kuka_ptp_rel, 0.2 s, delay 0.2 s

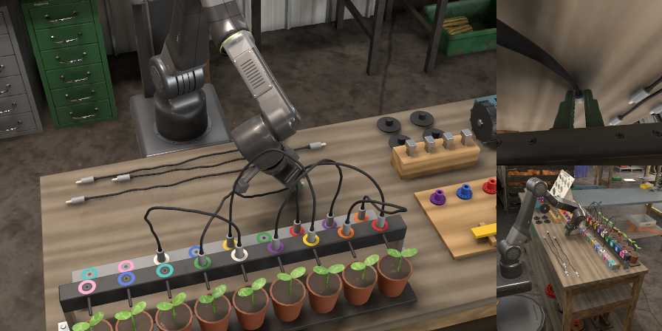R joints -15 35 79 31 75 70, 514 180 27, -21 46 -86, -91 -42 0, 13. Torso joints 279. Base. Camera 1504 -178 1056, -71 18 -68, 26 97 -1

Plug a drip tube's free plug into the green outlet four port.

PTP_REL {A1 -2.19, A2 -1.51, A3 -1.81, A4 -10.42, A5 -1.55, A6 0.53}
GRIP(0.2)
